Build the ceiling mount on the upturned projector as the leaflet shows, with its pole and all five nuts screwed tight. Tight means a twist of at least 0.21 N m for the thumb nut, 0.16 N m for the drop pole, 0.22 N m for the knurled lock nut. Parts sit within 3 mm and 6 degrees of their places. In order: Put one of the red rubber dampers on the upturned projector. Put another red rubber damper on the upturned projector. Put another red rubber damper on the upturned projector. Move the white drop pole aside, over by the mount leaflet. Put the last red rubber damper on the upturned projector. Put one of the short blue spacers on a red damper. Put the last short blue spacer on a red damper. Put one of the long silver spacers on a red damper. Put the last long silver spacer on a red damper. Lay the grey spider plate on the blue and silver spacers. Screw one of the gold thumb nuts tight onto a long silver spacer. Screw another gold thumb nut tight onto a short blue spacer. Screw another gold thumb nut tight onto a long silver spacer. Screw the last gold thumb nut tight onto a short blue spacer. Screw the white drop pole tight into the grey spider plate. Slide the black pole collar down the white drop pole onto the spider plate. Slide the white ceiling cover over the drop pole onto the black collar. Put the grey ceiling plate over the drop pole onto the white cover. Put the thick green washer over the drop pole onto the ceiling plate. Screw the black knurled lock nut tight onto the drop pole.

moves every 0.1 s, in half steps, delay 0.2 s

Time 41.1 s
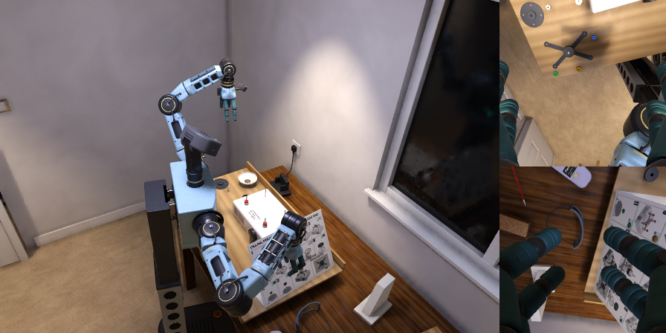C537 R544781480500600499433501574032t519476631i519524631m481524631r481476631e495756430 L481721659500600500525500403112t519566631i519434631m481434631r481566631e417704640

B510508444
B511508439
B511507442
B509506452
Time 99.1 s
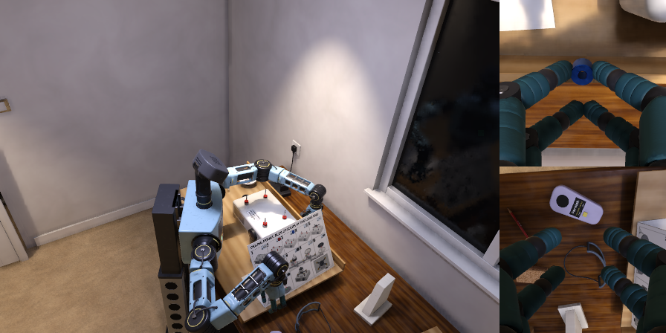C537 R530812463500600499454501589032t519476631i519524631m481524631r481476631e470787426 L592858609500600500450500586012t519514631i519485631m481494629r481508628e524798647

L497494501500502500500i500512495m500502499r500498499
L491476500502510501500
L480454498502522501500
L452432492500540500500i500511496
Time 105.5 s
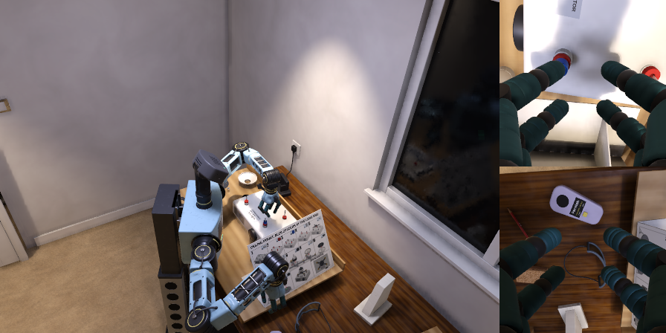C537 R530812463500600500454501589032t519476631i519524631m481524631r481476631e470788426 L535830609500600500576500565027t519522631i519478631m481480630r481521630e496789674

L534404635
L531408626e474476506
L526422610e480466503
L520436588e481458501
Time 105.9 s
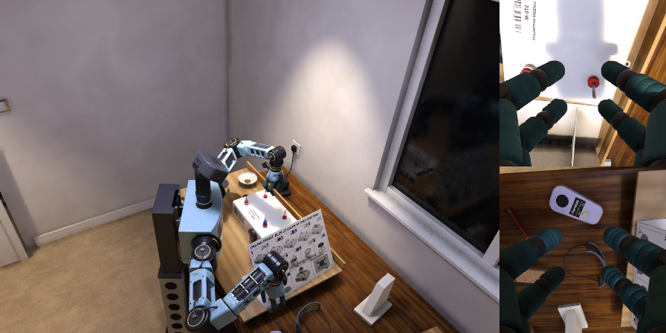C537 R530812463500600499454501589032t519476631i519524631m481524631r481476631e470788426 L541813631499600499576501564027t519522631i519478631m481478631r481522631e487787678

L513456560e487466500
L505476532
L501490514
hold
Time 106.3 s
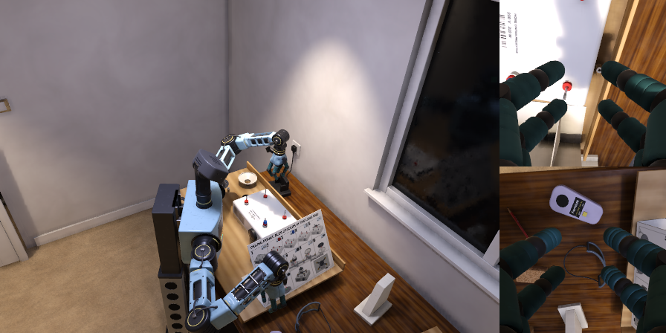C537 R530812463500600499454501589032t519476631i519524631m481524631r481476631e470788426 L545802646499600499576502564027t519522631i519478631m481478631r481522631e484781678

L499498502501500498500
hold
R497496501 L497496501
R497484501e500484500 L497484501e500484500
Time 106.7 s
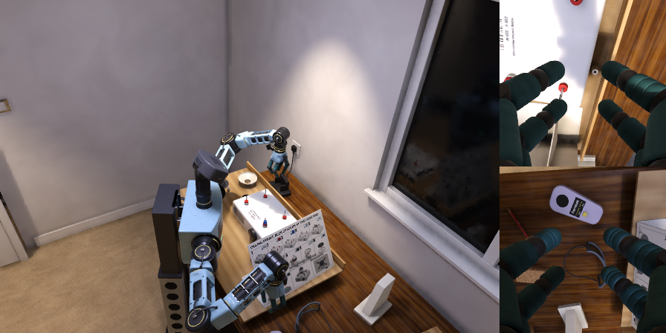C537 R530812463500600499454501589032t519476631i519524631m481524631r481476631e470788426 L545801648499600500576501564027t519522631i519478631m481478631r481522631e484780678

R498468499e500466500 L498468499e500466500
R498450499e502450501 L498448499e503450499
R498438499e504444500 L498438499e504442497
R497434501e506442501 L497434501e505440498
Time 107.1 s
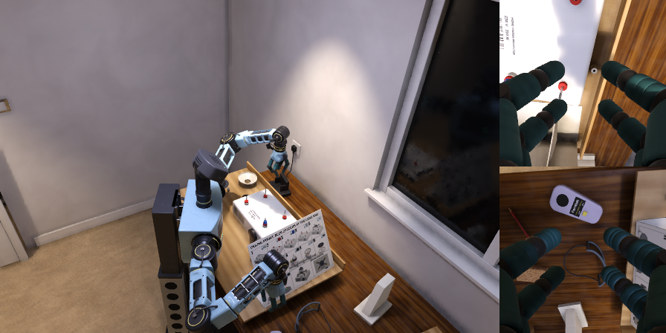C537 R530810463500600499454501589032t519476631i519524631m481524631r481476631e470786426 L545799648500600500576500564027t519522631i519478631m481478631r481522631e483778678

R497440501e503442499 L497440501e503442499
R497454501e496446500 L497454501e497448501
hold
hold
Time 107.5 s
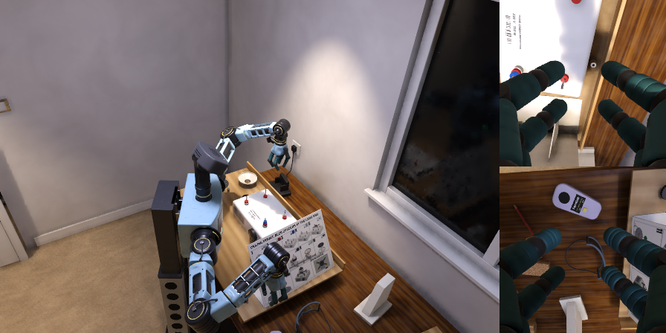C537 R530800463500600499454501589032t519476631i519524631m481524631r481476631e471777426 L545789648500600500576500564027t519522631i519478631m481478631r481522631e484769678

hold
L498498499
hold
hold
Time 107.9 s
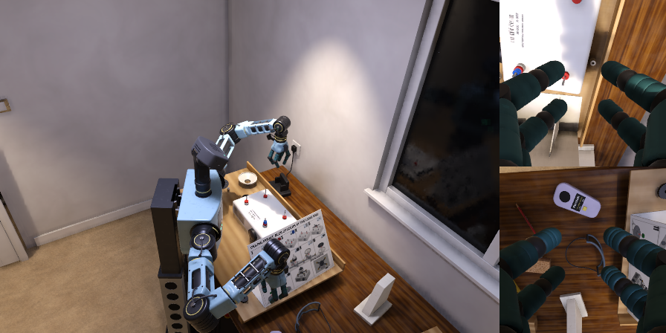C537 R530797463500600499454501589032t519476631i519524631m481524631r481476631e470772426 L545786648500600500576500565027t519522631i519478631m481478631r481522631e483765678

hold
B497503503
B489510510
B478519519
B468528527
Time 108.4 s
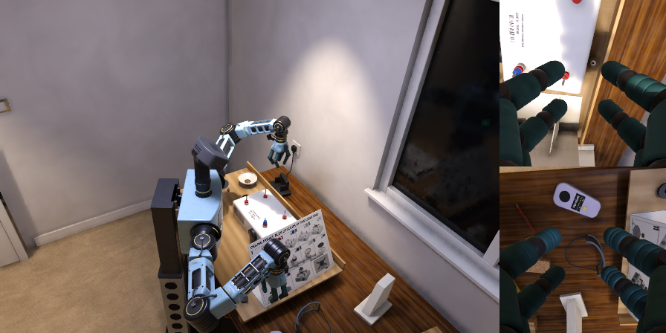C537 R530797463500600499454501589032t519476631i519524631m481524631r481476631e470772427 L545786648500600500576500565027t519522631i519478631m481478631r481522631e483765679

B460535534
B454539539
B452540541
B452540541
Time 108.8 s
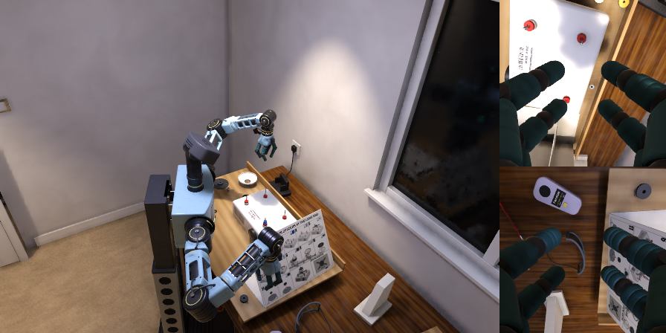C537 R524797480500600500447500585032t519476631i519524631m481524631r481476631e466772439 L525786666500600500571500570027t519522631i519478631m481478631r481522631e460765692

B455538538
B461534534
B469528528
B478520520
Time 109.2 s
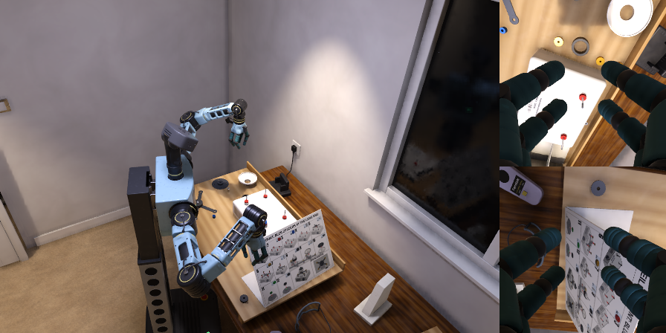C537 R511796507500600499438501578032t519476631i519524631m481524631r481476631e460772459 L490786691500600499562500578027t519522631i519478631m481478631r481522631e424765708

B488510510
hold
hold
hold
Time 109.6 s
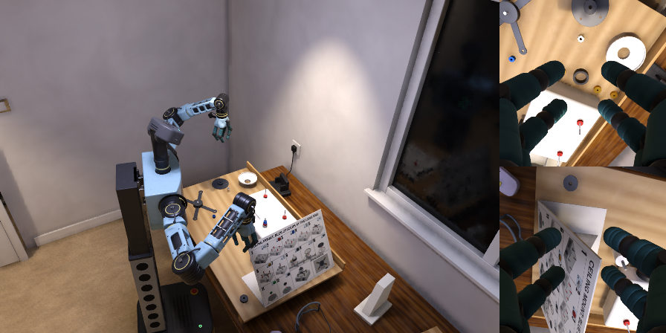C537 R503796520501600499433501574032t519476631i519524631m481524631r481476631e456772469 L471786703500600499557500582027t519522631i519478631m481478631r481522631e405765715

hold
hold
hold
hold
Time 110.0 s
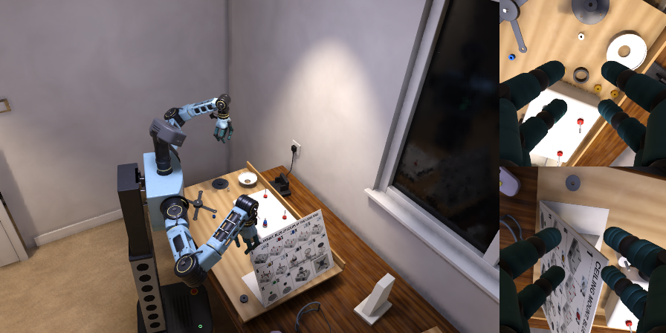C537 R505797519500600500433500574032t519476631i519524631m481524631r481476631e456772468 L473786701500600500558500582027t519522631i519478631m481478631r481522631e405765715

hold
hold
hold
hold
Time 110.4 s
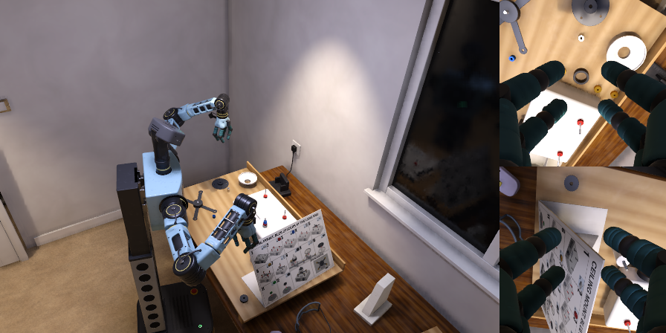C537 R504796519500600499433501574032t519476631i519524631m481524631r481476631e456772468 L472786702500600500558500582027t519522631i519478631m481478631r481522631e405765715

R496500504t500502500i500498500m500499500r500501500
R489508523t500503499i500495498m500496499r500504499
R483520550501502501500t500506498i500490497m500491498r500509498
R471534586501504501500t500501500i500499500m500499500r500501500
